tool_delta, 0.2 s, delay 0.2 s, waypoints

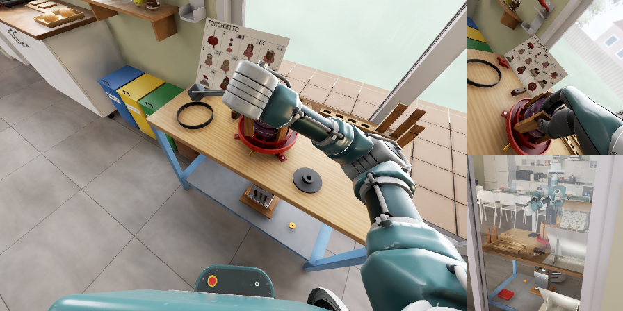R 45 336 400, 12 96 24, 11 -25 96, 5, tips 15 37 124, 24 57 125, 6 56 126, -10 42 56, -22 42 51. Base. Camera 573, 0 81 58, 100 0 0

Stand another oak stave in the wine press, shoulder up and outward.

R448487504498499496495t500510497i499496499m500495497r501499500l501499500
